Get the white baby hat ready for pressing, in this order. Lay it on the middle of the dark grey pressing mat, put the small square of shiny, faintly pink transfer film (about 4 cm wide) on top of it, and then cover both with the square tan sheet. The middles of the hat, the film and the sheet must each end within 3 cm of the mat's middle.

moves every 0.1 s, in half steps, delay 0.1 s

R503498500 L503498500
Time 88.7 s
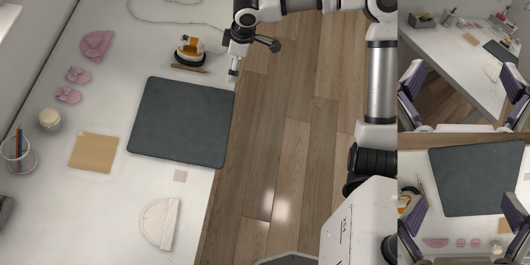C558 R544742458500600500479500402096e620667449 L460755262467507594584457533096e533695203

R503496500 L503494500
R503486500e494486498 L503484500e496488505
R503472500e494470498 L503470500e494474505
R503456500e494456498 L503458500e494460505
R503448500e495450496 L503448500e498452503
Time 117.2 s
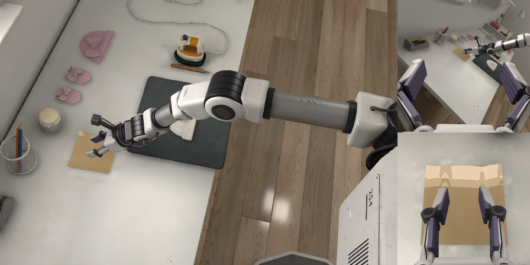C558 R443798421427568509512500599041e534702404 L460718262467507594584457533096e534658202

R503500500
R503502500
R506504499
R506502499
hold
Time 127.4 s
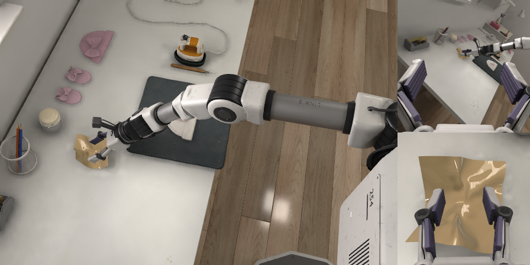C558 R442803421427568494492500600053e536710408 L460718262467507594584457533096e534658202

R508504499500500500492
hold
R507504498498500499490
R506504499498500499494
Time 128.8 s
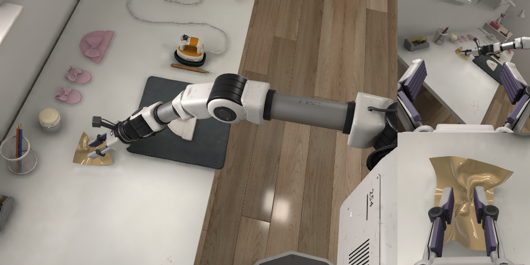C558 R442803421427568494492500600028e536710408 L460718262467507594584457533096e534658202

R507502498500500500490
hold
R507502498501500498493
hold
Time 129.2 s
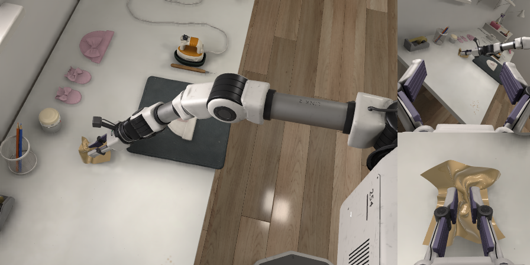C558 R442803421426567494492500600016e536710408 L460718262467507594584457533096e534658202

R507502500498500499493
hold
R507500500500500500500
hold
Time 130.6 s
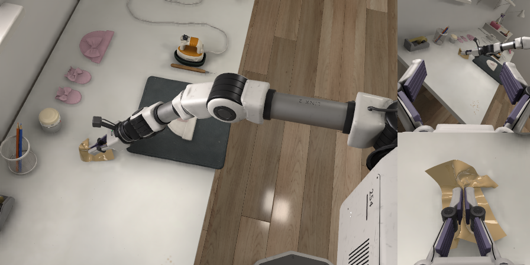C558 R443803421427568494492500600002e536710408 L460718262467507594584457533096e534658202

R507482498
R506474499
R506470499
R507464500
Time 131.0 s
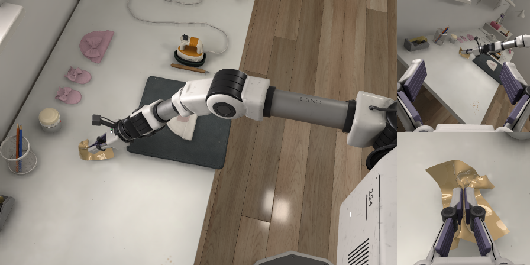C558 R443799421427568494492500600002e536706408 L460718262467507594584457533096e534658202

R509460502
R513458503
R518460503
R521466506
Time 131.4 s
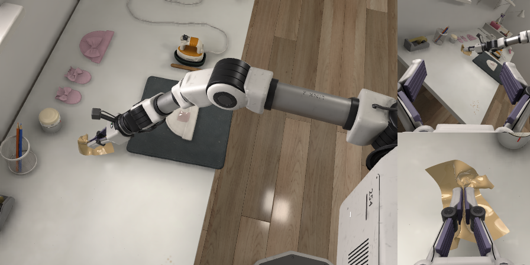C558 R444792422427568494492500600002e535698409 L460718262467507594584457533096e534658202

R521476506
R516486505
hold
R504498501
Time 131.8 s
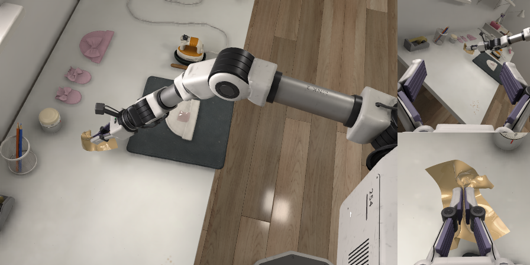C558 R446788423427568494492500600002e536691411 L460718262467507594584457533096e534658202

hold
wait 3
R503498500
hold
hold
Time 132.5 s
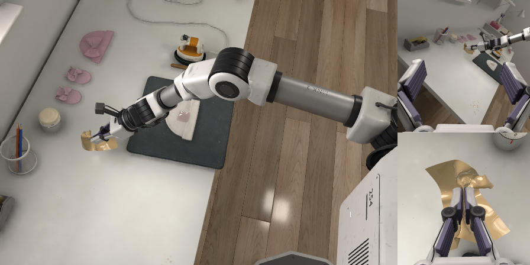C558 R446788423427568494492500600002e536691411 L460718262467507594584457533096e534658202

R504500501
hold
hold
R509498502
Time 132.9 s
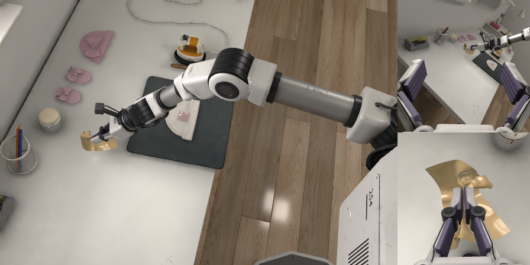C558 R446788423427568494492500600002e536691411 L460718262467507594584457533096e534658202

R512498504
R518496506
R521496509500502497500
R529498512
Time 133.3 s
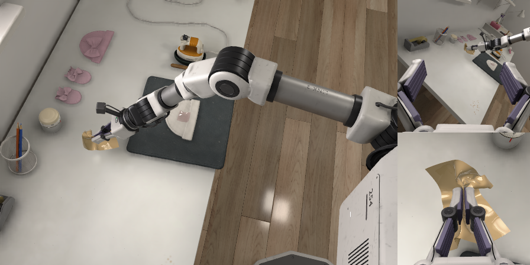C558 R447788424427568494492500600002e536690412 L460718262467507594584457533096e534658202

R535500514500502497500
R542498517500502497500
R547498521501504496500
R555498524499504494500
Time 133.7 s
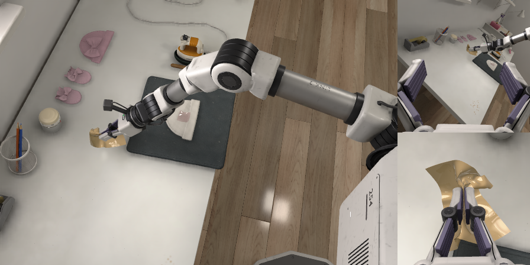C558 R453788426428569495494500600002e537687414 L460718262467507594584457533096e534658202

R561498526499504494500
R567498531499504494500
R570498533499506494500
R578500537499506494500
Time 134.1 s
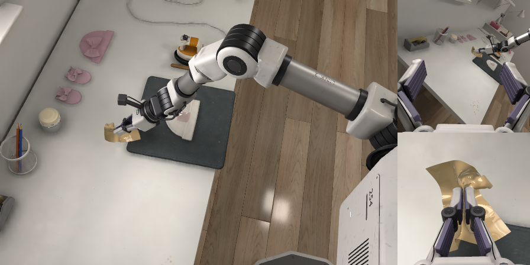C558 R464788432430572497497500600002e540681420 L460718262467507594584457533096e534658202

R584500539499506494500
R587498541500506493500
R588498542500506493500
R588498542500508493500
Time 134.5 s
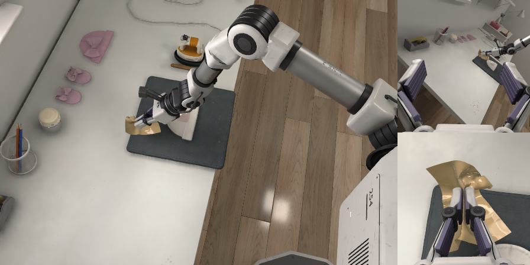C558 R479788439433574500501500600002e547675430 L460718262467507594584457533096e534658202

R588500542499508492500
R586498543499506492500
R581500539500506493500
R573500536
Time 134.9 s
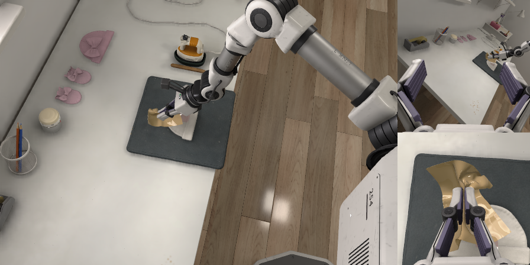C558 R496787447437577503505501600002e557671442 L460718262467507594584457533096e534658202

R563504530500502497500
R552510524
R540516520
R524520511
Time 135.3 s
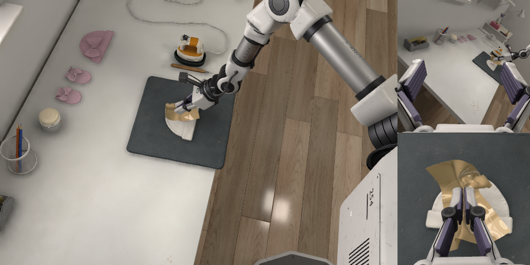C558 R508788454438579504507501600002e568671452 L460718262467507594584457533096e534658202

R512520504
R504514501
hold
hold
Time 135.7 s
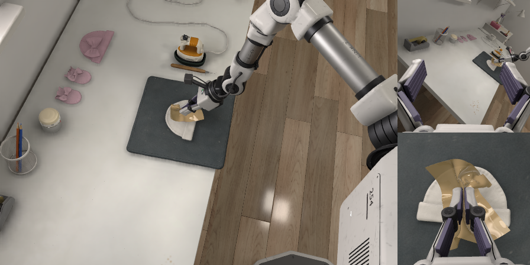C558 R511792455439579504507501600002e569674454 L460718262467507594584457533096e534658202

hold
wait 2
R498498499
hold
hold
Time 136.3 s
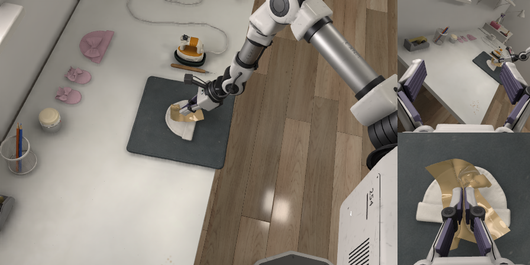C558 R511792455439579504507501600002e569674454 L460718262467507594584457533096e534658202

hold
hold
R503502500501502498500
R503506500
R503508500
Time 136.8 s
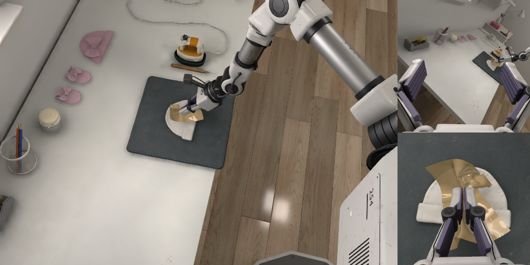C558 R511793455439579504507500600002e568674453 L460718262467507594584457533096e534658202

R503508500502500501500
R503508500
R503508500
R503508500
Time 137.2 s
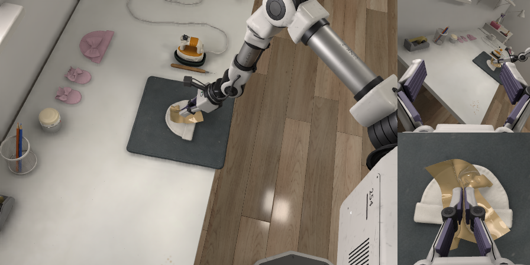C558 R511795455439579505508499600002e567676453 L460718262467507594584457533096e534658202

R503508500
R503508500
R501508498
hold
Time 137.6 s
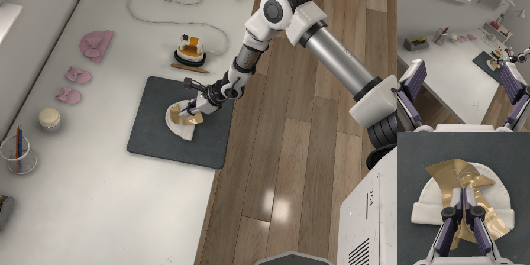C558 R511797455439579505508499600002e566678452 L460718262467507594584457533096e534658202

hold
hold
R504498501500500500510
R503500500500500500514
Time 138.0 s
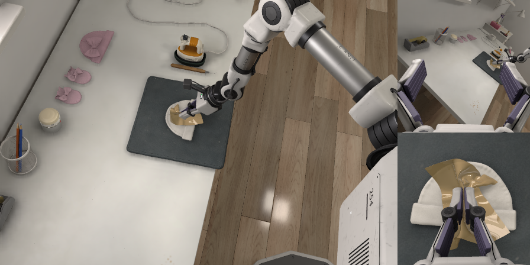C558 R511797455439579505508499600002e565678452 L460718262467507594584457533096e534658202

hold
R502498501500500500510
hold
R503498500500500500513
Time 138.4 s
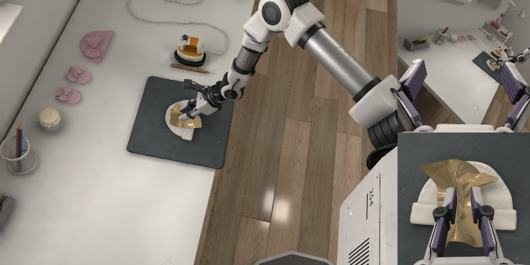C558 R511797455439579505508499600025e565678452 L460718262467507594584457533096e534658202

hold
R501498498500500500514
hold
R502498501500500500512
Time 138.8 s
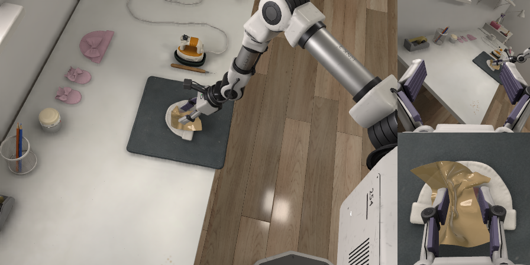C558 R511797455439579505508499600048e565678452 L460718262467507594584457533096e534658202

hold
hold
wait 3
R503494500
R503490500500500500490
